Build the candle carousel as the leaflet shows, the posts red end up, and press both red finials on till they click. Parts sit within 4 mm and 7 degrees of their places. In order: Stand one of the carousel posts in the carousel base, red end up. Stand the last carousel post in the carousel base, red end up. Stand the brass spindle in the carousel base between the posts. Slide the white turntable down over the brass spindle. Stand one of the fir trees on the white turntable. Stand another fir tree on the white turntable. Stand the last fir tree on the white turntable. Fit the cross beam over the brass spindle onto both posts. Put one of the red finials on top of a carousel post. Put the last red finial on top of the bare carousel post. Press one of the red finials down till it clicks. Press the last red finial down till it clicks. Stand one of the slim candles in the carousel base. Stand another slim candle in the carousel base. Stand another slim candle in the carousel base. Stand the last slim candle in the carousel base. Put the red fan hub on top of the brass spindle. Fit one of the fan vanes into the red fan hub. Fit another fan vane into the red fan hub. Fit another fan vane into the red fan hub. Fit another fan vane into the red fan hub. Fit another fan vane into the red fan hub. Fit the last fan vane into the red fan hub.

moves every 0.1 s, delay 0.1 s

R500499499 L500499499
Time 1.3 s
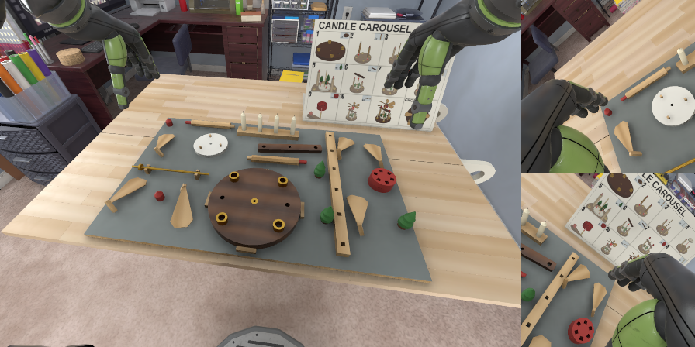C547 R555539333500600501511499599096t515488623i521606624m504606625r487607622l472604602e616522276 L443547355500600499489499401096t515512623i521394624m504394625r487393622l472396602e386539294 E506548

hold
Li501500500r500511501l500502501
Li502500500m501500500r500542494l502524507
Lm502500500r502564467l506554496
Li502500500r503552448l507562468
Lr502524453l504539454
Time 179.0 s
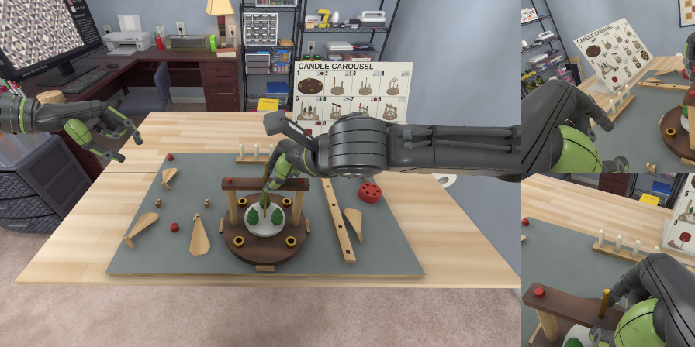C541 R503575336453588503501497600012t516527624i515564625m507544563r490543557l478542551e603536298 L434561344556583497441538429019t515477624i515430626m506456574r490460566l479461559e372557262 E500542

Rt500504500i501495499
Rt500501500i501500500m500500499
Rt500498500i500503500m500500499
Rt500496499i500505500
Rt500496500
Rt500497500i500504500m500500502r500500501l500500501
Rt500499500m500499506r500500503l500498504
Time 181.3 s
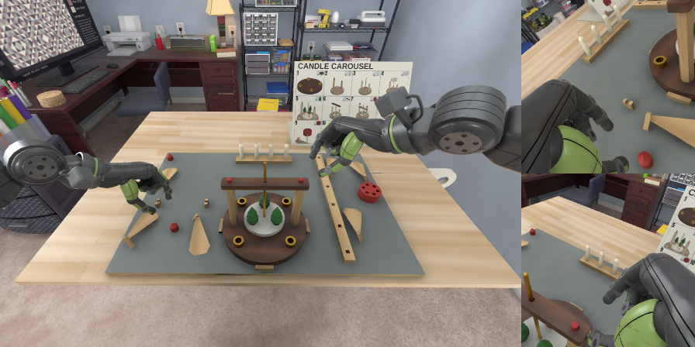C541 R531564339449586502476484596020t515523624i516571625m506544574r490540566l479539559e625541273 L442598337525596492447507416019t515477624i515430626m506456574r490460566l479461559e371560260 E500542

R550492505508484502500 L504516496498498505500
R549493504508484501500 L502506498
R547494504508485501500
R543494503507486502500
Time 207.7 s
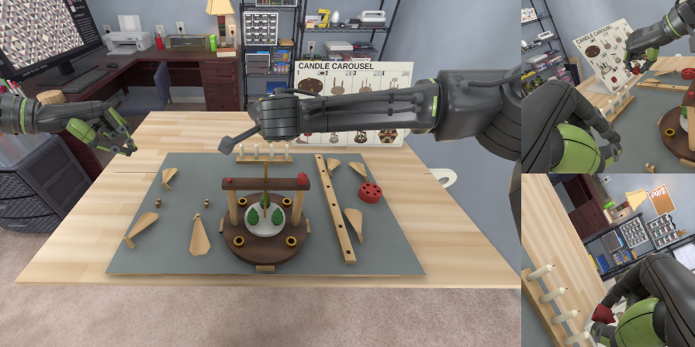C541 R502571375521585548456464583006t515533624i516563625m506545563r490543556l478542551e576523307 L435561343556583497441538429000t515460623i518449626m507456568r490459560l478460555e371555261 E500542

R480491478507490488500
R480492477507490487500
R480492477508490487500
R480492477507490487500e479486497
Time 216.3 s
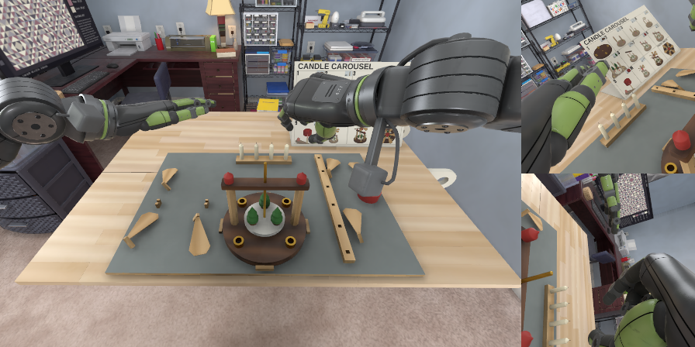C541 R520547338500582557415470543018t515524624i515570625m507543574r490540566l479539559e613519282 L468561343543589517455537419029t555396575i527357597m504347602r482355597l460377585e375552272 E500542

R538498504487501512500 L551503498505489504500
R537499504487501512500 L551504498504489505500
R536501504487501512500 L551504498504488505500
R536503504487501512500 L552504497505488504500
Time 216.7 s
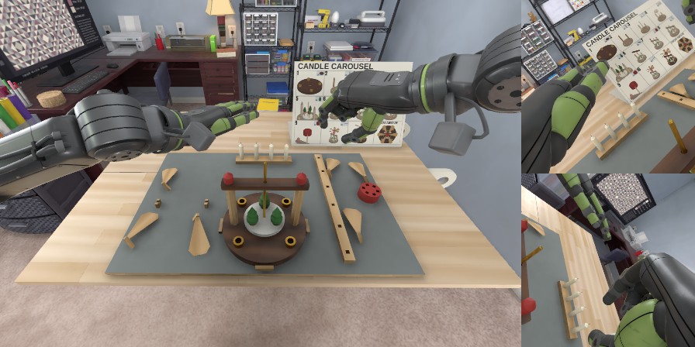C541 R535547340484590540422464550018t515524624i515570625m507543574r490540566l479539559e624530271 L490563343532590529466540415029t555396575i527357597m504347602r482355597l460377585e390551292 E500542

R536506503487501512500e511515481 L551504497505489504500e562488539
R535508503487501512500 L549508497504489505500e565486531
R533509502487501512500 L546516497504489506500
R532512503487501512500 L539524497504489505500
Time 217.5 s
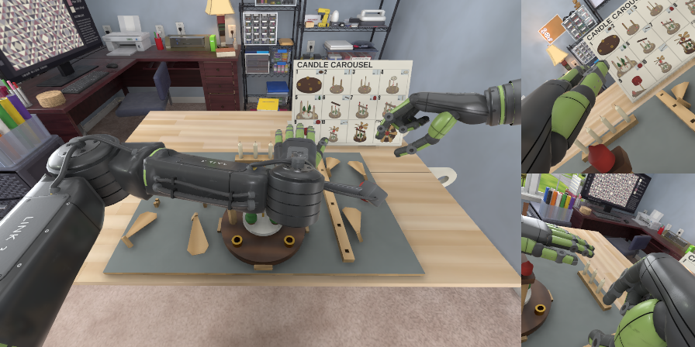C541 R564556343451587505437461568018t515524624i515570625m507543574r490540566l479539559e630543259 L523579342508589546487546412029t555396575i527357597m504347602r482355597l460377585e438551314 E500542

R516506501494500506500
R509505500496500503500 L499501498
hold
hold
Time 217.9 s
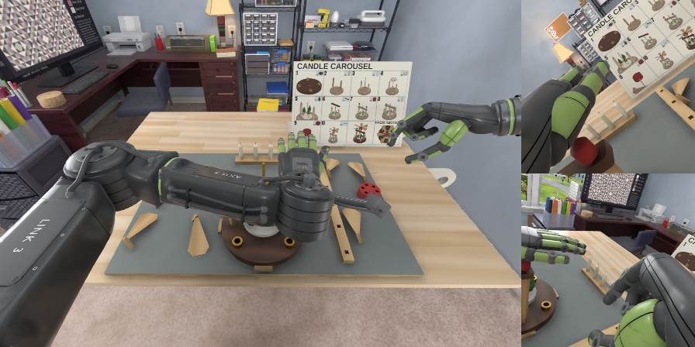C541 R570560343444583497440462571018t515524624i515570625m507543574r490540566l479539559e631545258 L524582342506588547489547413029t555396575i527357597m504347602r482355597l460377585e442553315 E500542

hold
hold
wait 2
R497499499 L498499499
L497499499
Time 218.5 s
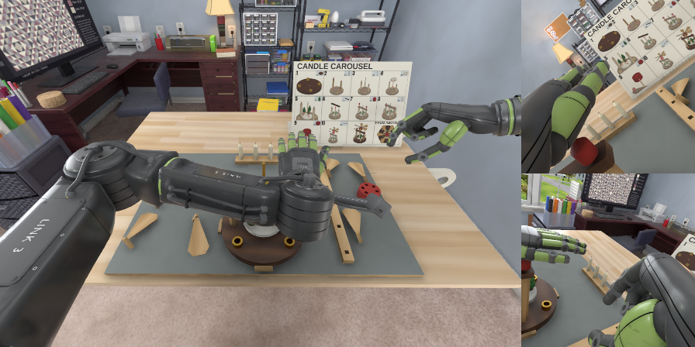C541 R570560343445583497440462571018t515524624i515570625m507543574r490540566l479539559e631545258 L524582342506588547489547413029t555396575i527357597m504347602r482355597l460377585e442553315 E500542

hold
hold
hold
L499508500
L499516500
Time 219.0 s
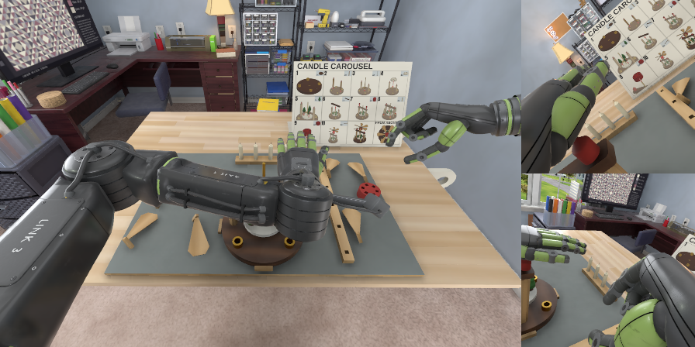C541 R569560343445583497440462571018t515524624i515570625m507543574r490540566l479539559e631545258 L523582342506588547489547413029t555396575i527357597m504347602r482355597l460377585e442553315 E500542

L499517499
R498498499 L499513499
L499509499
L499507499e501501500
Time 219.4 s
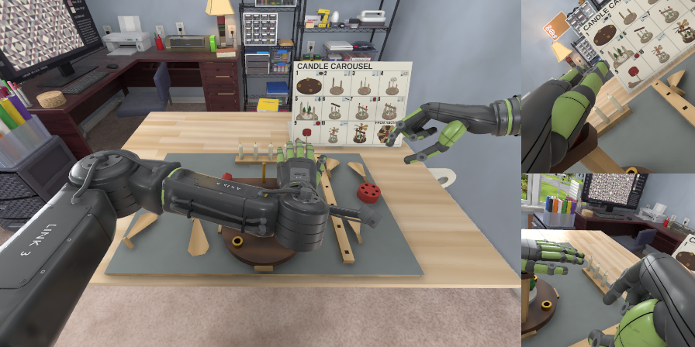C541 R569560343445583497440463571018t515524624i515570625m507543574r490540566l479539559e631544258 L523589342506588547489547413029t555396575i527357597m504347602r482355597l460377585e442557314 E500542

L499508499
L499510499
Lt501500500
L498509500
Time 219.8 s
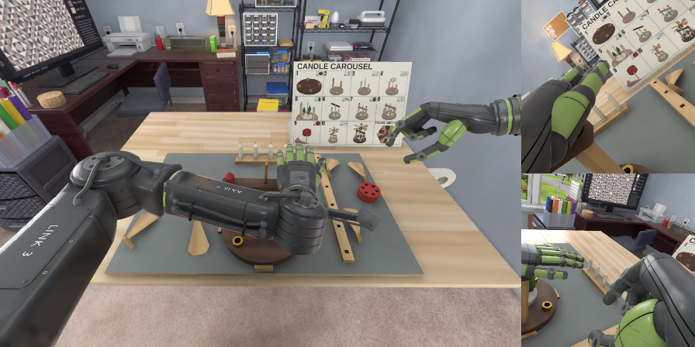C541 R569560344445583498440462571018t515524624i515570625m507543574r490540566l479539559e631545259 L524591343507588547489548413029t555396575i527357597m504347602r482355597l460377585e442558315 E500542

L498509500500500501500
hold
Lt500500499
L498510500t499499499
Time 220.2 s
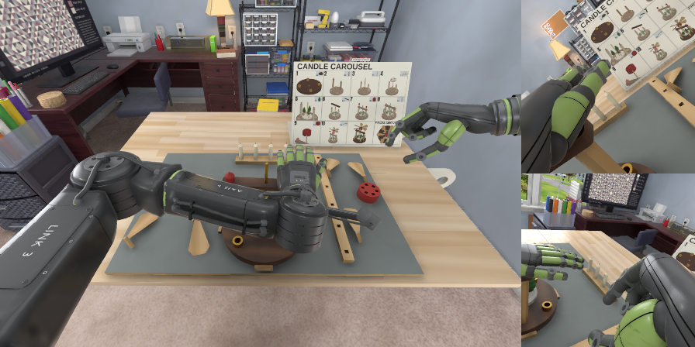C541 R569560344445583497440462571018t515524624i515570625m507543574r490540566l479539559e631545259 L524591343507589546489547412030t557397575i527357597m504347602r482355597l460377585e442558315 E500542

L498511500
Lt499499500
hold
hold
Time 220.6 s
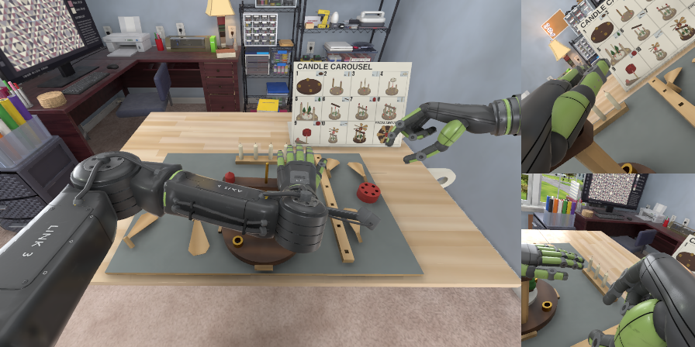C541 R569560344445583497440462571018t515524624i515570625m507543574r490540566l479539559e631545259 L524591343507589546489546412030t558396574i527357597m504347602r482355597l460377585e442558315 E500542

L498499500t498500501
L498486500
L498473500t497499501e501485501
L495465498e499478501
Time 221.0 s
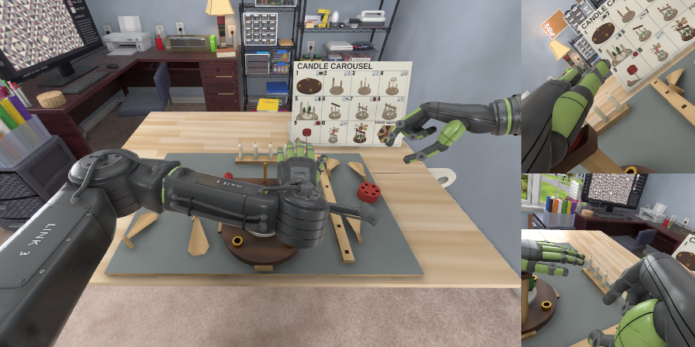C541 R569560344445583497440463571018t515524624i515570625m507543574r490540566l479539559e631544258 L523587343506589546489546412030t556396574i527357597m504347602r482355597l460377585e442557314 E500542

L488460497t499500500
L479460498
L465472499
L453489500t501500500e456495492
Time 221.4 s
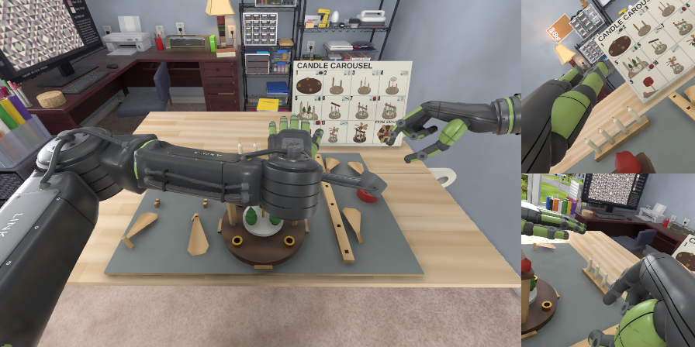C541 R569559343445583497440462571018t515524624i515570625m507543574r490540566l479539559e630544258 L517571342506588547489547413029t555396575i527357597m504347602r482355597l460377585e437547314 E500542

L449501500e451501488
L451508499e449508485
L457519499e456514483
L465528499t501500500e463517482
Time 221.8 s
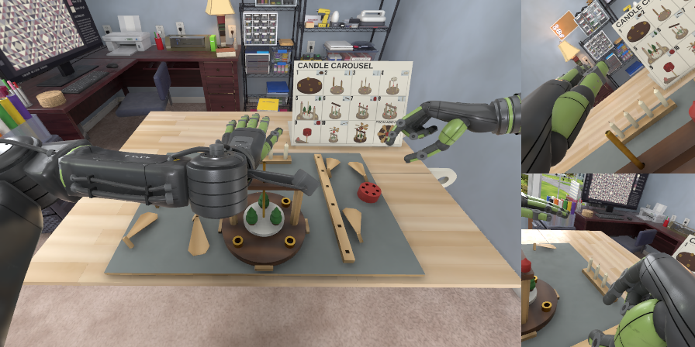C541 R569559344445583497440462571018t515524624i515570625m507543574r490540566l479539559e631545258 L496572343507588547489547413029t556396575i527357597m504347602r482355597l460377585e416548309 E500542

L476530499
L485525499
L492523499
L497517499t498499500
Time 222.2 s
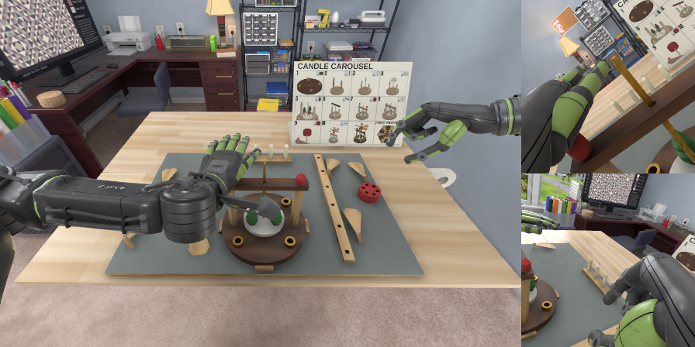C541 R570560344445583497440462571018t515524624i515570625m507543574r490540566l479539559e631544258 L487585342506588547489547412030t557397574i527357597m504347602r482355597l460377585e404556303 E500542

L499513499
L499510499
L499509499t501500500
L498512499
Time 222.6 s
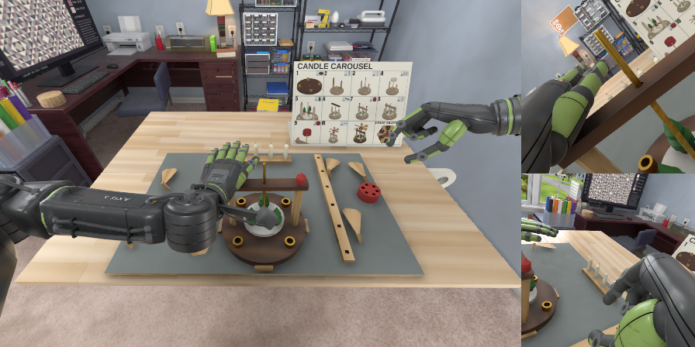C541 R570560344445583497440462571018t515524624i515570625m507543574r490540566l479539559e631545259 L487589343507588547489548413029t556396574i527357597m504347602r482355597l460377585e403560302 E500542

L498512499
Lt499500500
Lt498499500
hold
Lt499500500
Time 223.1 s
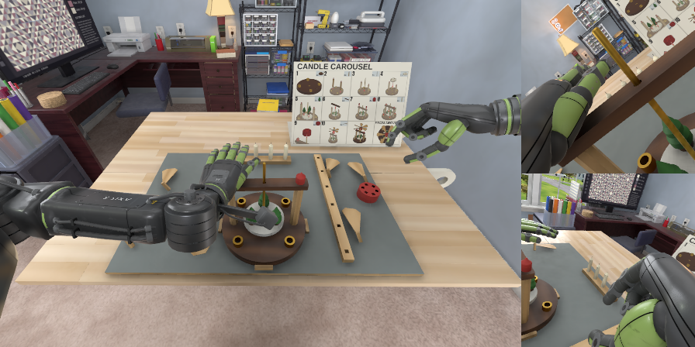C541 R569560344445583497440462571018t515524624i515570625m507543574r490540566l479539559e631545259 L487590343506588546489547412030t557397574i527357597m504347602r482355597l460377585e403560302 E500542

R499499500t500496501i500505501m499500504
Rt500486502i500517502m499505522
Rt500474501i504527501m497528544 Lt500499500
Rt500470499i506526499m498551545
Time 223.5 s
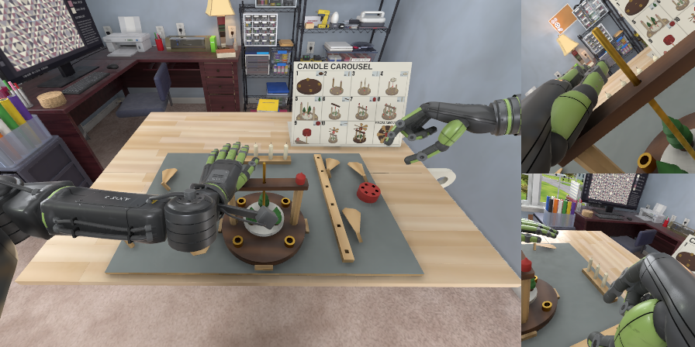C541 R569560344445583497440462571026t515519625i515576627m506543581r490540566l479539559e631545259 L487590343506588546489547412030t556397574i527357597m504347602r482355597l460377585e403560302 E500542

Rt500477497i506518497m500551528
Ri505510497m503534507 Lt499500500
Rm503519500 Lt501500500
Lt500501500
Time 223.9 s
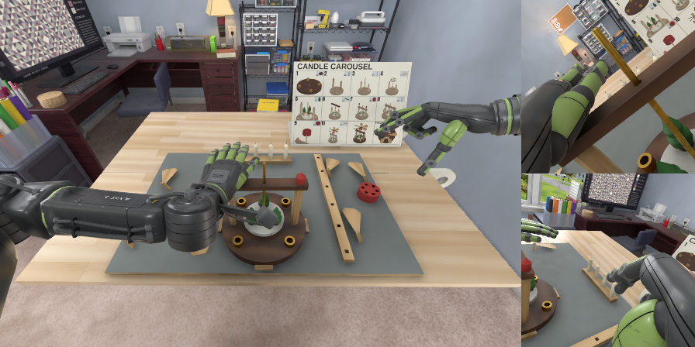C541 R570560344445583497440462571095t515489623i522601626m505597626r490540566l479539559e631545259 L487590343506588546489547412029t555396574i527357597m504347602r482355597l460377585e403560302 E500542

Lt501500500
R498499500499501500500t500506501i501500500m500496500
R489499499499504498500t500509502i501498500m500489500 L498502500e500499500
R476499497498507494500t500512501i500494500m500488500 L498490500t499500500e499492501
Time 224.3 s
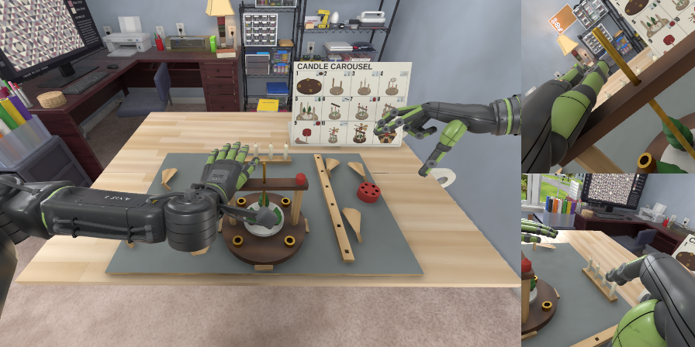C541 R569560344445583497441463571096t515489623i523601626m507605625r490540566l479539559e631544259 L487590343506588546489547412029t557396574i527357597m504347602r482355597l460377585e403560302 E500542

R464498495497511491500t500513500i500493499m500488500 L494479504501502499500e491488496
R457497493497513490500t500511500m500488500 L488473509500504498500e481485489
R454496492497514490500t500511500i500493499m500488500 L479477517498509496500e466486476
R454497493497514490500t500513500i500490500m500488500 L470482526496513494500
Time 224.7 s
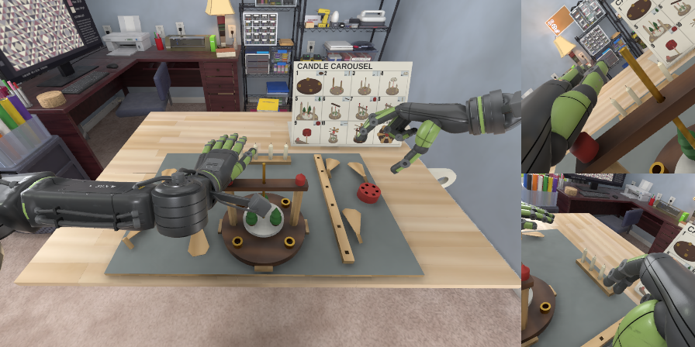C541 R556561342455589501448473581071t515504624i523592626m507590625r490540566l479539559e630541260 L484583344508589545486545412029t555396574i527357597m504347602r482355597l460377585e399555299 E500542

R454498494497515489500t500512500i500489500m500488500 L464485528495514493500
R454498494496515489500t500509500i500489500m500495500e476466533 L462484526495515492500
R457499495496514490500t500502500i500490500m500495500e470463534 L460483517496515492500
R459500495497514490500t500502500i500495500e464463535 L459481508496514493500
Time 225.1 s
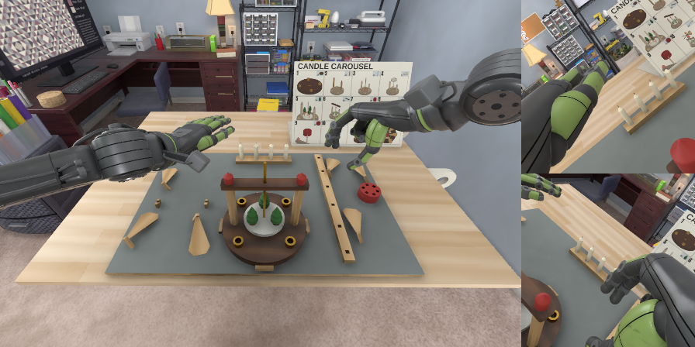C541 R537560339471596505464485592045t515518625i523580626m507576625r490540566l479539559e623529272 L471577356525591534472540413029t556396574i527357597m504347602r482355597l460377585e383551284 E500542

R460503494497513491500t500499500i500499500m500499500e457466535 L459482502496513493500e482496471
R460507494496513491500t501506499i500498499m500497499r500500499l500500499e451468533 L459483500496513493500e487508477
R462510495496513491500t500502500i500498500m500499500r499500500l500500501 L461484494495514493500e490512480
R463511495497513491500t501508499i500495499m500496499r500500499l500500499 L463485483494515493500e491507481
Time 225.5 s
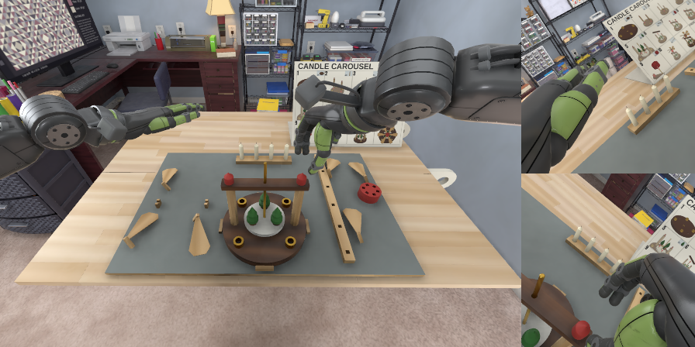C541 R520562337486599504482494598040t515519624i523575625m506574625r490540566l479539559e605514286 L454569358540589522459539417029t556396574i527357597m504347602r482355597l460377585e375550271 E500542

R469509496497511492500t500499500i500499500m500501500r500500501l500500501 L467486476495515493500
R477507496497508494500 L472487474495514494500
R487504496498505497500 L478489476496512495500
R496502498500502499500 L485492482497509496500
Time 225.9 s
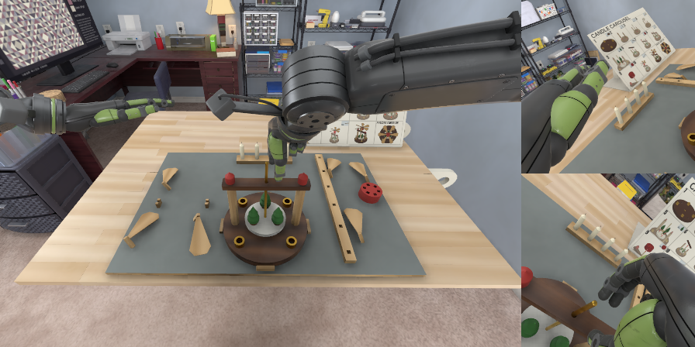C541 R507566336499600500498500600035t515522624i523572625m507573625r490540566l479539560e584506295 L439563349552585505446538425029t556396574i527357597m504347602r482355597l460377585e372552262 E500542

Ri500501500 L492495488498506498500
hold
L500499498
L501499499499500500500
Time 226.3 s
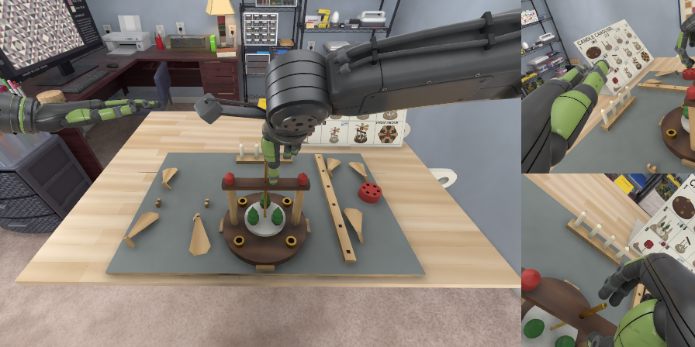C541 R506567336500600500500500600037t515521624i523573625m507573625r490540566l479539560e581505296 L434561344556583498441538429029t556396574i527357597m504347602r482355597l460377585e371552260 E500542

hold
hold
L501499499
hold
R503499499
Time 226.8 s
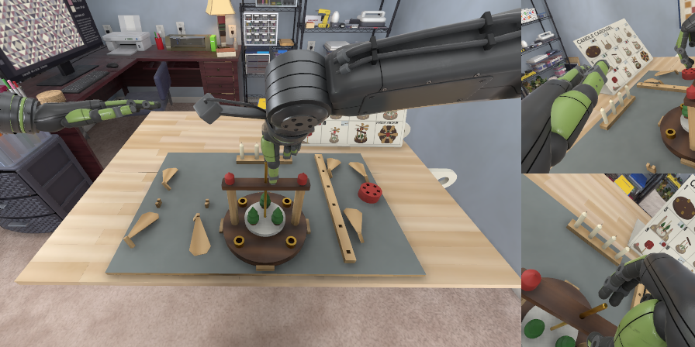C541 R506567336500600500500500600037t515521624i523573625m507573625r490540566l479539560e581505296 L434561344556583497441538429029t556396574i527357597m504347602r482355597l460377585e371552260 E500542

R504499499
hold
hold
hold
R501508498
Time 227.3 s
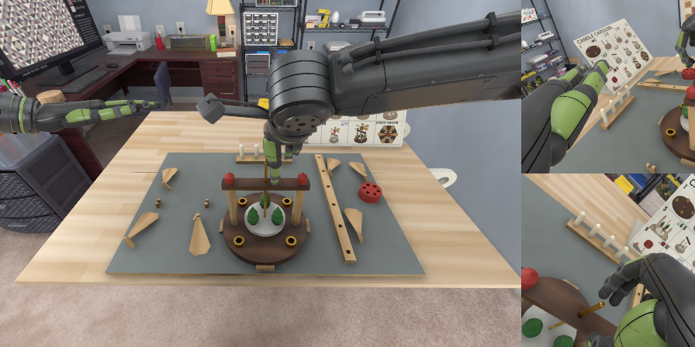C541 R506567336500600500500500600037t515521624i523573625m507573625r490540566l479539560e582505296 L434561344556583497441538429029t556396574i527357597m504347602r482355597l460377585e371552260 E500542

R502517498
R502520498
R501517499
R501509499
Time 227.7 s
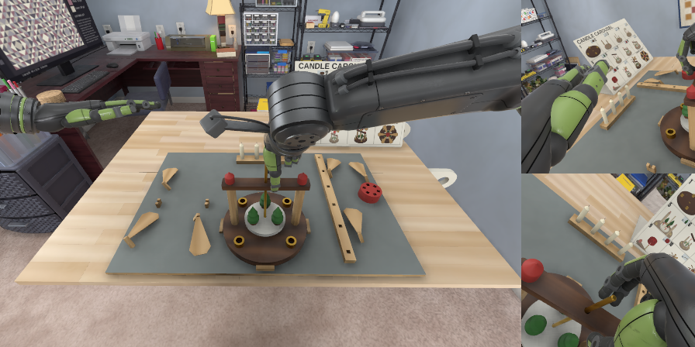C541 R507573335500600500500500600037t515521624i523573625m507573625r490540566l479539560e582508298 L434561344556583497441538429029t556396574i527357597m504347602r482355597l460377585e371552260 E500542

hold
R501499498
Rt500504500i500496500m500496500
R501499499
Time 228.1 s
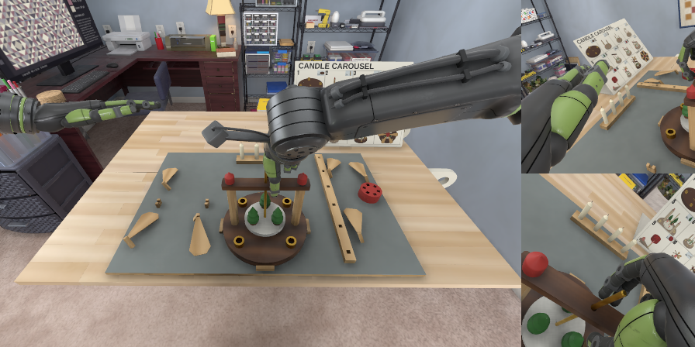C541 R507576335500600500500500600037t515521624i523573625m507573625r490540566l479539560e581509299 L434561344556583497441538429029t556396574i527357597m504347602r482355597l460377585e371552260 E500542

Rt500504500i500496500m500496500
Rt500503500i500496500m500496500
Rt500503500i500496500m500496500
Rt500503500i500496500m500496500
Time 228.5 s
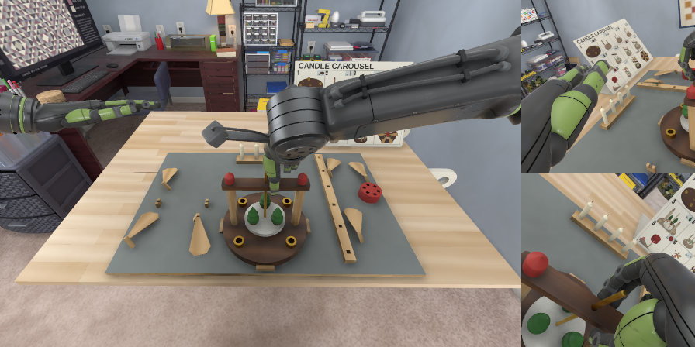C541 R507576335500600500500500600028t515525624i523569625m506569625r490540566l479539560e581509299 L434561344556583497441538429029t556396574i527357597m504347602r482355597l460377585e371552260 E500542

Rt500503500i500496500m500496500
Rt500499500i500496500m500496500
Rt500503500i500499500m500499500l500500499
Rt501511498i500497499m500497499r500500498l500500498
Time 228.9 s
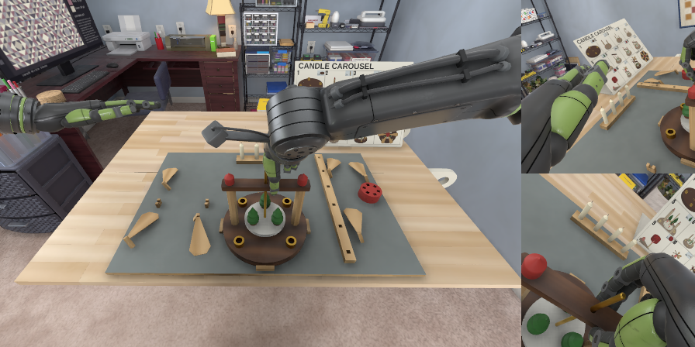C541 R507576335500600500500500600024t515526624i524565625m507565625r490540566l479539560e581509299 L434561344556583497441538429029t556396574i527357597m504347602r482355597l460377585e371552260 E500542

Rt501518495i499495498m499495497r500500497l501500497
Rt501517495i499493498m499493497
Rt501517495i499491498m499491497r500500497l501501497
R501498499r500500497
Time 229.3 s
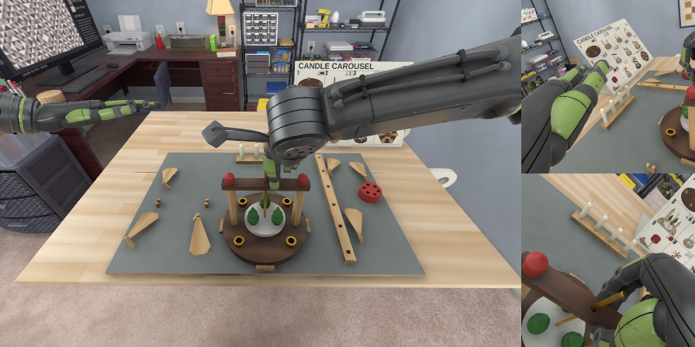C541 R507576335500600500500500600021t516529624i524565625m506565625r490540564l479539557e581509299 L434561344556583497441538429029t556396574i527357597m504347602r482355597l460377585e371552260 E500542

Rl500500498
R501497499r500500497l500500498
R501497499
Rr500501497l500501498
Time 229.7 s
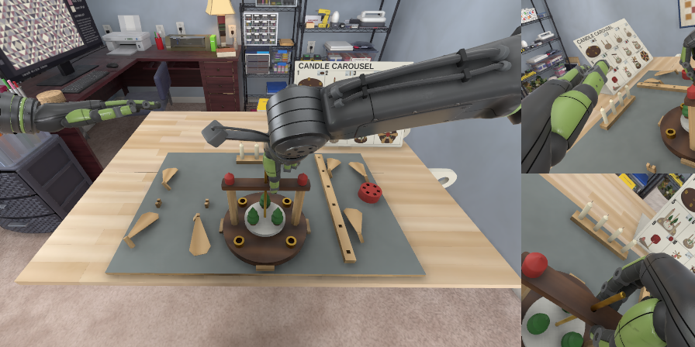C541 R507575335500600500500500600021t515529624i524565626m506565625r490540561l479540555e581509299 L434561344556583497441538429029t556396574i527357597m504347602r482355597l460377585e371552260 E500542

hold
hold
R501500499r499501498l500501498
R501501499t501512497i499493498m500493498r500501499e498498500
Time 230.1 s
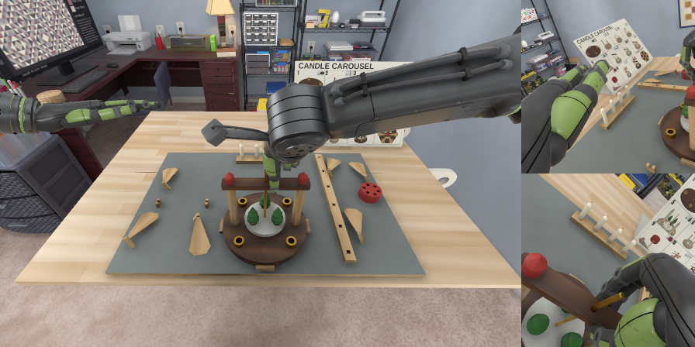C541 R507575335500600500500500600021t515529624i524565626m506565625r490541558l479541553e581509299 L434561344556583497441538429029t556396574i527357597m504347602r482355597l460377585e371552260 E500542

R501501498t500504499i500498499m500498499r500500499l501500500
Rt500499500i500501500m500501500r500499501l500499501
Rt500497500i500504500m500503500
Rt500495500i500505500m500505500r500500501
